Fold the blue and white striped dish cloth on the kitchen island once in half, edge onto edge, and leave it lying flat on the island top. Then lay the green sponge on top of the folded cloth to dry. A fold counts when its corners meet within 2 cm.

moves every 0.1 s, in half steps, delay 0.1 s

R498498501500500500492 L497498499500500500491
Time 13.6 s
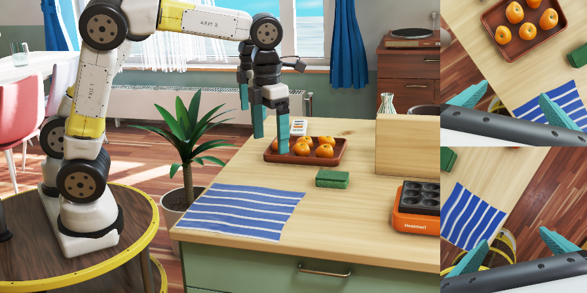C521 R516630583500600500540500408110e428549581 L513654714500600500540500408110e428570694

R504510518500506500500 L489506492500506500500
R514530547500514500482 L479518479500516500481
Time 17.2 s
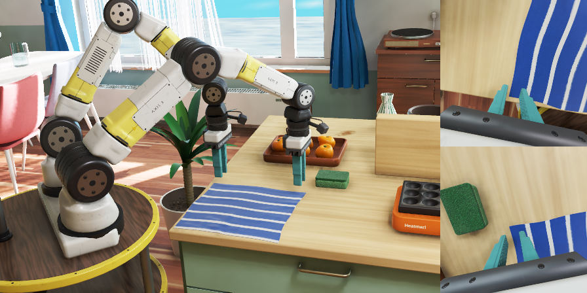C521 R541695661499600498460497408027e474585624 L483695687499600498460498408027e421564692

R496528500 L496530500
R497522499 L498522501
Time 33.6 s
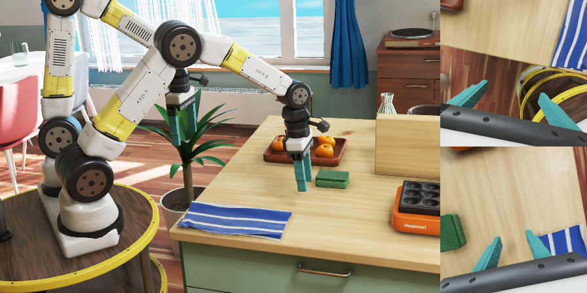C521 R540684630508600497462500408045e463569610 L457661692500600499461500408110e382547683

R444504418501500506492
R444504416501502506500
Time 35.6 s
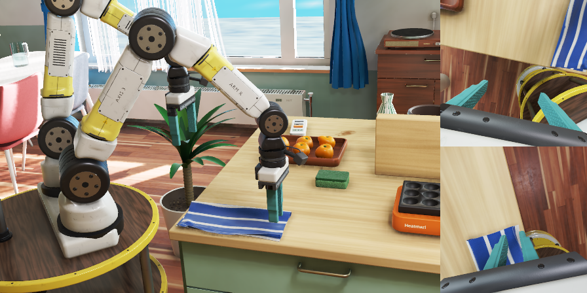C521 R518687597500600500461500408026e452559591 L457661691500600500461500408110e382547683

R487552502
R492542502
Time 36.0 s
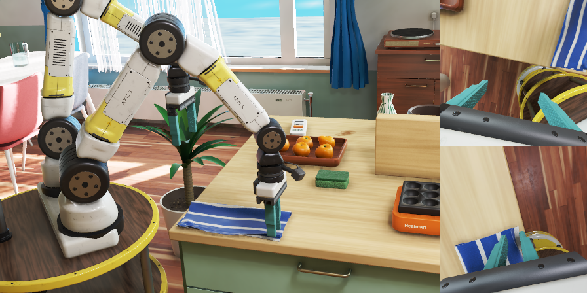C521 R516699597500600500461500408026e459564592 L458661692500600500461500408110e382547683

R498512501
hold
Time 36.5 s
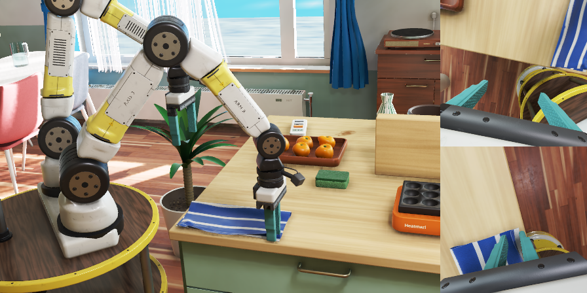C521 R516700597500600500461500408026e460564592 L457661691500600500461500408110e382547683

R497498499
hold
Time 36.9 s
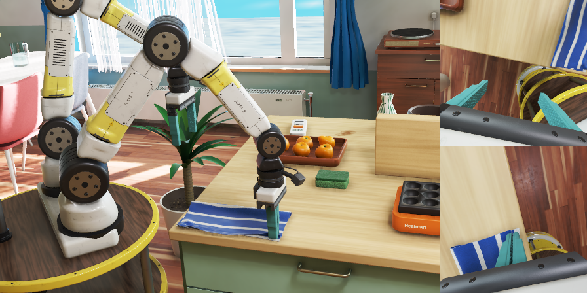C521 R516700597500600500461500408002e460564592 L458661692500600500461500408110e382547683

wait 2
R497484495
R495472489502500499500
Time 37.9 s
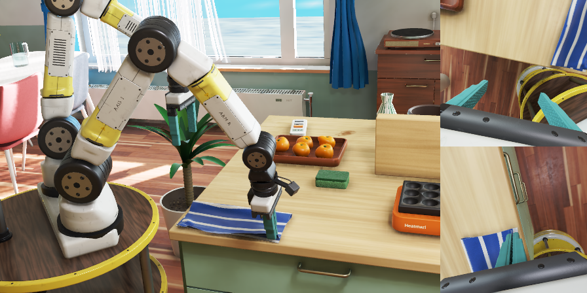C521 R515699594510597523462525411002e454563575 L458661691500600500461500408110e383547683

hold
hold
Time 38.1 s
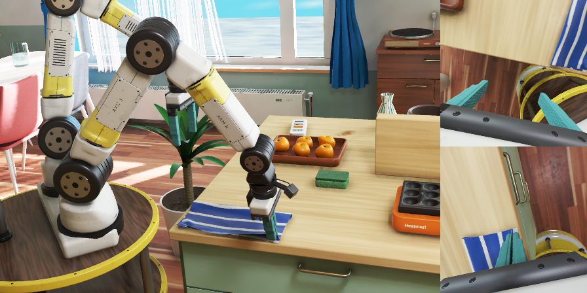C521 R515698594510597524462526411002e454563574 L458661692500600500461500408110e383547683

hold
R498500501500500500514
hold
R498498501
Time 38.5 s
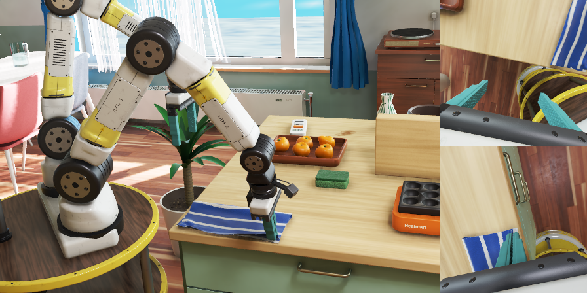C521 R515699594510597524462526411002e454563574 L458661691500600500461500408110e383547683

hold
hold
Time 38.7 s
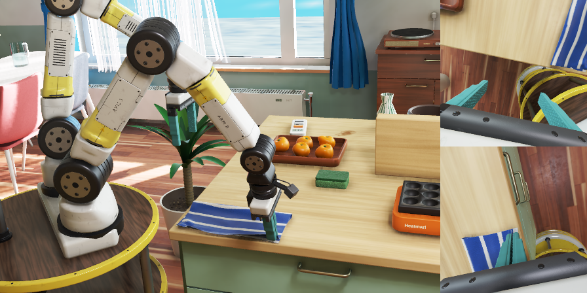C521 R515699594510597524462526411004e454563574 L458661691500600500461500408110e383547683

hold
hold
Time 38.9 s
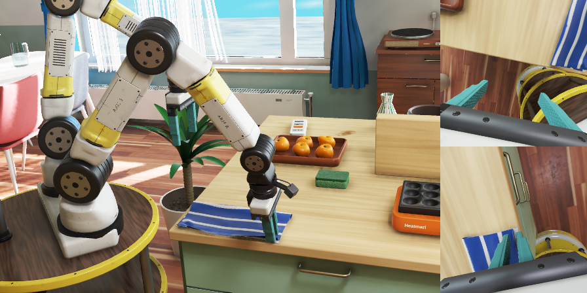C521 R515699594510597524462526411016e454563574 L458661691500600500461500408110e382547683

hold
R496478497
R500456500500500500507
R516444523497500499500
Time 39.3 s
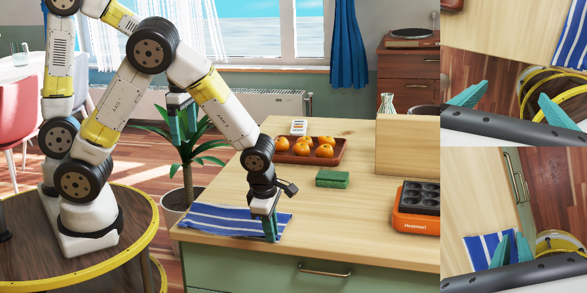C521 R515697594510597524462526411016e453562574 L458661691500600500461500408110e382547683

R532442551493500499515
R541450571491500500500
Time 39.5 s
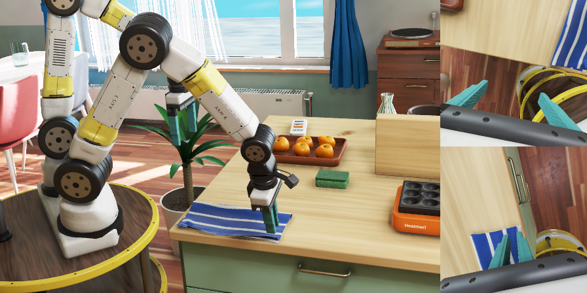C521 R517691596511597523462525411016e450560577 L457661691500600500461500408110e382547683

R548462581490500498524
R553476586490500498500
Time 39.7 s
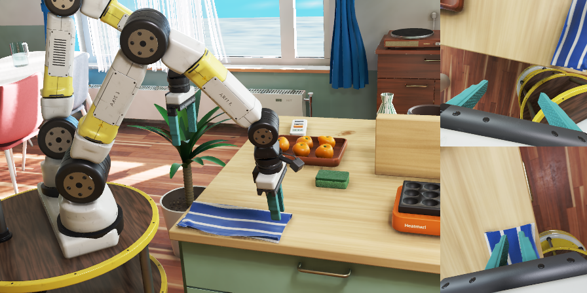C521 R521685603511597520462522410031e450559582 L458661692500600500461500408110e383547683

R555486586490500498509
R556492588492500497500
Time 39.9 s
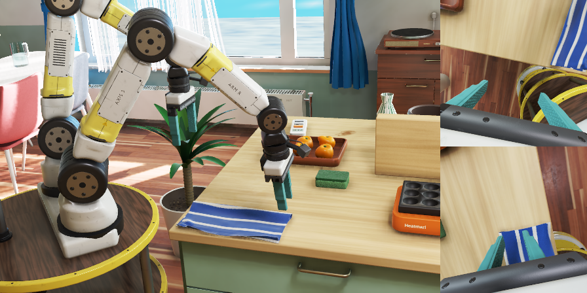C521 R528683613511598516462519409040e453560588 L458661691500600500461500408110e383547683

R555494589491500495509
R554494587489500496500
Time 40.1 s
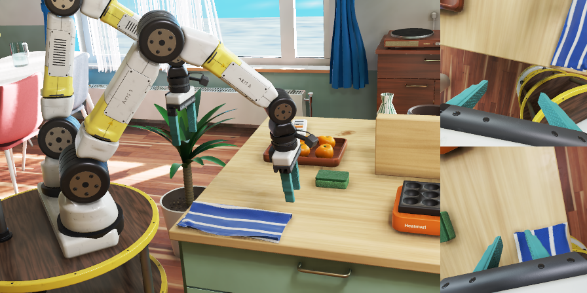C521 R536682625512599512463516409057e459564599 L458661692500600500461500408110e382547683

R554494587490500498509
R556494588492498497500
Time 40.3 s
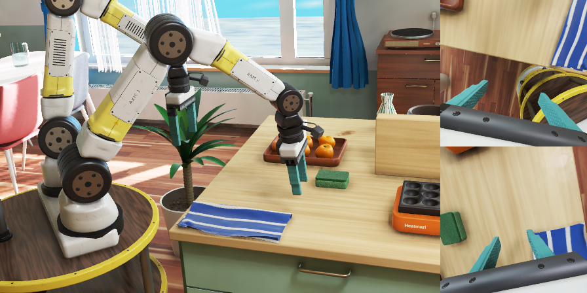C521 R542681634513599508463512408066e463568607 L457661692501600500461500408110e382547683

R556494588491498495509
R555494586491500495500
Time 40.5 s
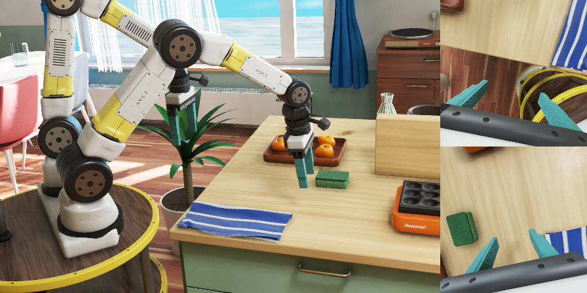C521 R547681642513599505463510407067e465571610 L458661692501600500461500408110e382547683

R554496587492500497508
R555496585490500498500
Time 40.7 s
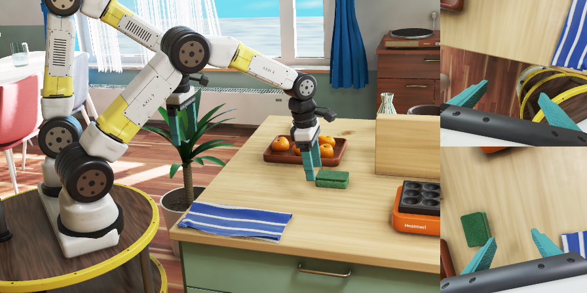C521 R555680654514599501463506407084e471581622 L457661692501600500461500408110e382547683

R554494583491500495505
R546494571494500496500
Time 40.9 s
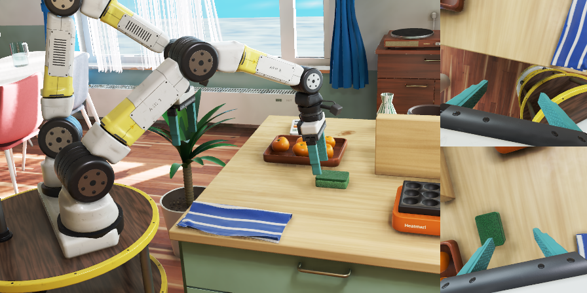C521 R559680661514599498463503407084e473586626 L457661692501600500461500408110e382547683

R535494554495500498500
R518496529
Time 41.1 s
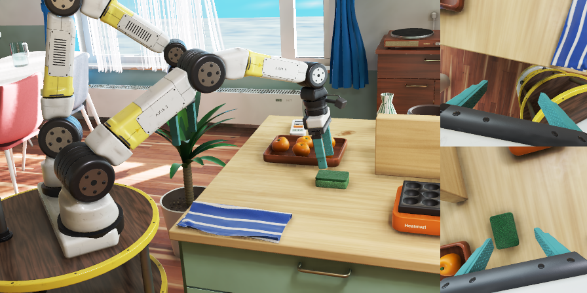C521 R565680669515599495463501407089e477596633 L458661692501600500461500408110e382547683

R504498509
R499496498501500497500
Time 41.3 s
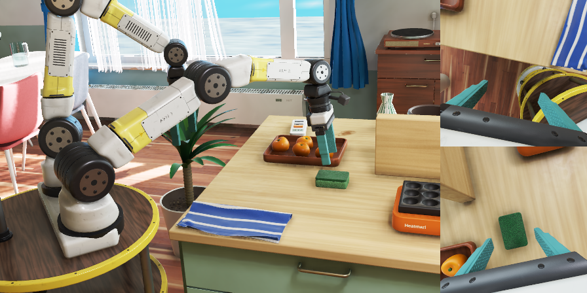C521 R567680673515599493464499407089e479603636 L458661692501600500461500408110e382547683

hold
hold
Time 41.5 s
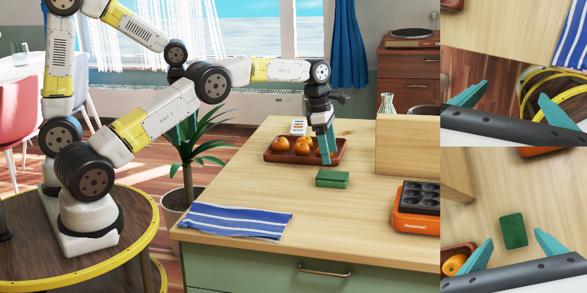C521 R567679673515599494464500407089e479602636 L457661692501600500461500408110e382547683

hold
hold
R496498497
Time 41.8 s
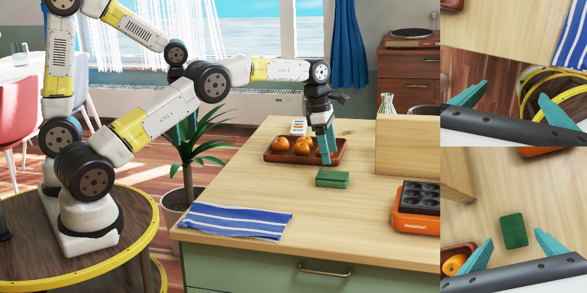C521 R567679673516599494464500407089e479602636 L457661692500600500461500408110e382547683

R497498495
hold
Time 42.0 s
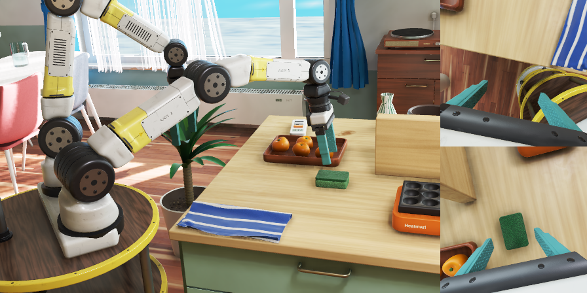C521 R567679673516599494464500407089e479601636 L457661692500600500461500408110e382547683

hold
hold
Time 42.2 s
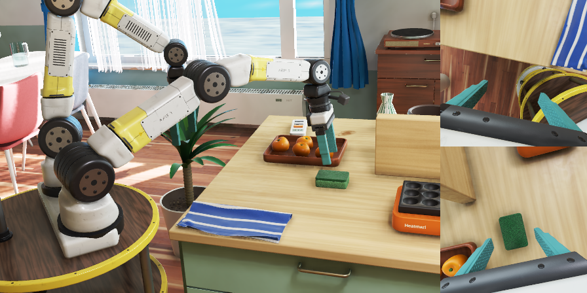C521 R568679672516599494464500407089e479601636 L457661692500600500461500408110e382547683

R500534500
R503570501
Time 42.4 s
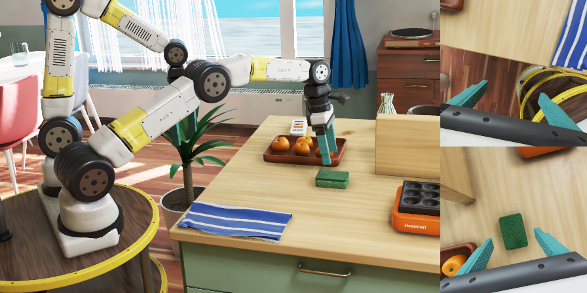C521 R568680672516599494464500407089e479601636 L457661692500600500461500408110e382547683

R504578498
R501564497
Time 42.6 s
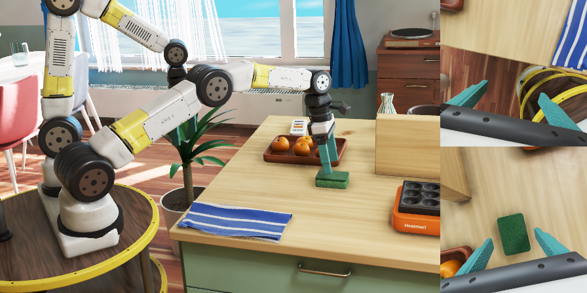C521 R568689672515599494464500407089e480605637 L458661692500600500461500408110e382547683

R499548498
R499534498
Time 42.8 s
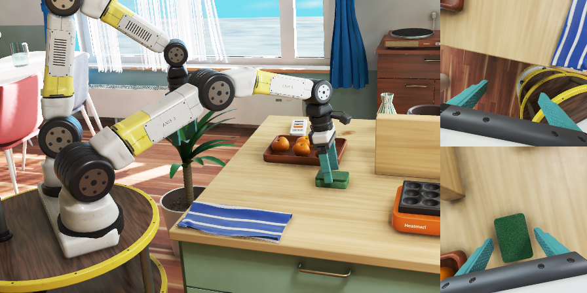C521 R569696672516599494464500407089e481608637 L458661692500600500461500408110e382547683

R499518498
hold
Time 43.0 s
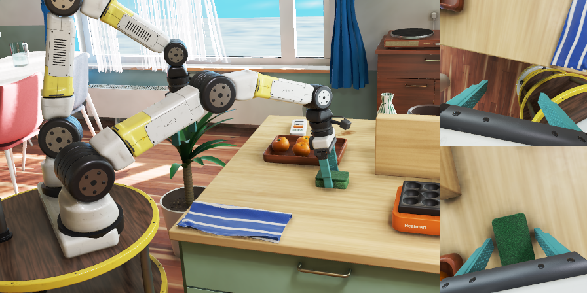C521 R569699672516599494464500407089e482610637 L457661692500600500461500408110e382547683

hold
R497498499500500500465
hold
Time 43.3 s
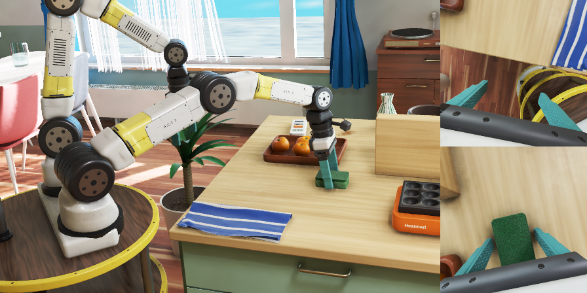C521 R569699672516599494464500407089e482610638 L457661692500600500461500408110e382547683

hold
hold
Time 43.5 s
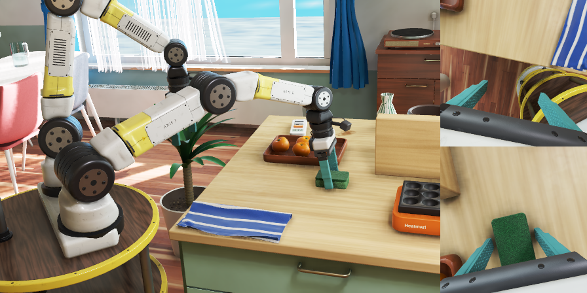C521 R569699672516599494464500407089e482610638 L457661692500600500461500408110e382547683

hold
hold
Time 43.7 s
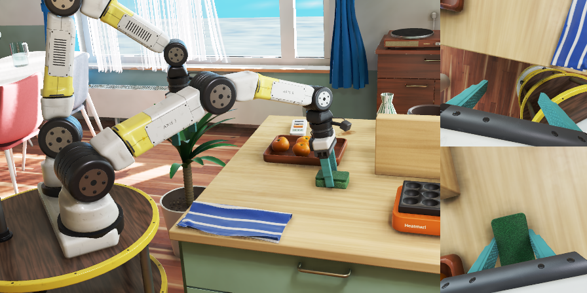C521 R569699672516599494464500407056e482610638 L457661692500600500461500408110e382547683

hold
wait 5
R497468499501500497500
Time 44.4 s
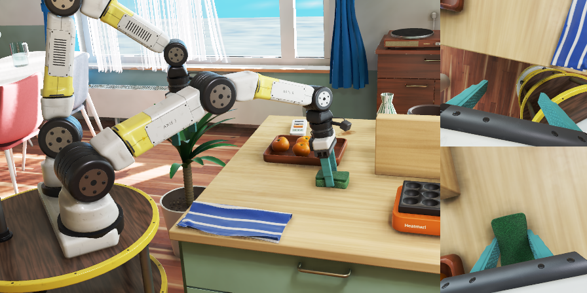C521 R569699672516599494464500407055e482610638 L457661692500600500461500408110e382547683

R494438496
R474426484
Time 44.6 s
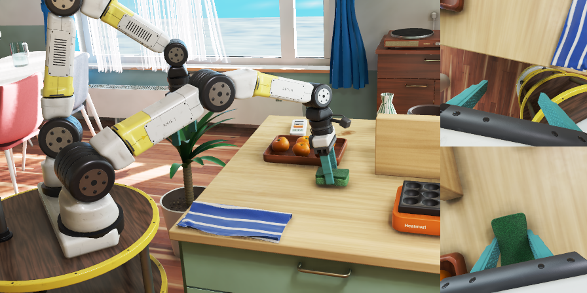C521 R569693672517598494464501407060e480606637 L457661692500600500461500408110e382547683

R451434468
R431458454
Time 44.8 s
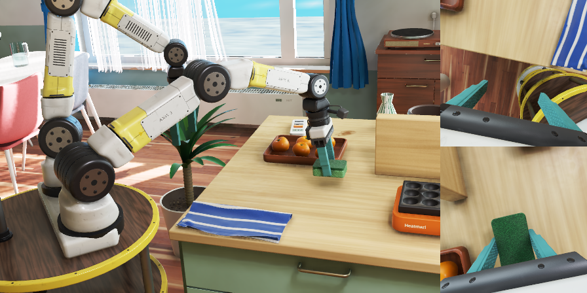C521 R565688670517598494464501407063e479601636 L457661692500600500461500408110e382547683

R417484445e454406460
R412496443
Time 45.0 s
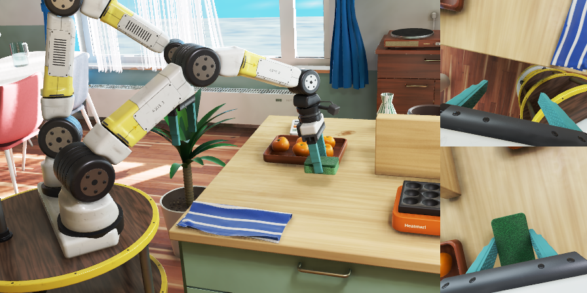C521 R555684663517598494464501407064e470584630 L457661692500600499461500408110e382547683

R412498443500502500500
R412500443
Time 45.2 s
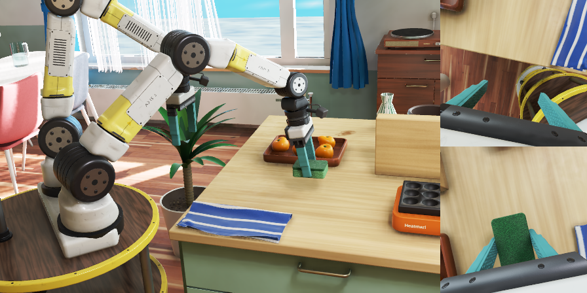C521 R548684659518598494464501407065e467579627 L457661692500600499461500408110e382547683

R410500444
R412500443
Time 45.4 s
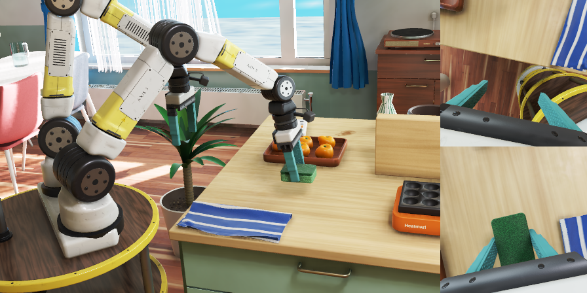C521 R538684653518598494463501407065e461571624 L457661692500600499461500408110e382547683

R412500443499502503500
R412500443
